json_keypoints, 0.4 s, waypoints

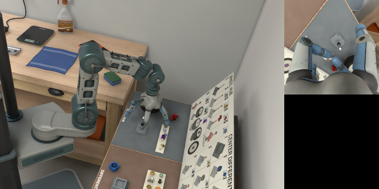R 487 -174 106, 0 0 -100, 65 76 0, 7, tips 0 -13 128, 98 0 156, 0 13 128, -98 0 156. Base. Camera -200 -1043 1143, 46 63 -63, 86 -50 12
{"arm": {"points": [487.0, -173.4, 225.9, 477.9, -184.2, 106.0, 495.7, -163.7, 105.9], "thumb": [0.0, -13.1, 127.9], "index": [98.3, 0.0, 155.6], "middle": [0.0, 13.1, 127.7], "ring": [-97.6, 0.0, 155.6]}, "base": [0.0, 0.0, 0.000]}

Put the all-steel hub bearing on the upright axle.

{"arm": {"points": [487.9, -143.9, 213.1, 480.8, -150.1, 93.0, 496.2, -137.2, 93.1], "thumb": [0.0, -10.7, 126.1], "index": [98.2, 0.0, 155.7], "middle": [0.0, 9.4, 124.6], "ring": [-97.2, 0.0, 155.8]}, "base": [0.1, 0.0, 0.000]}
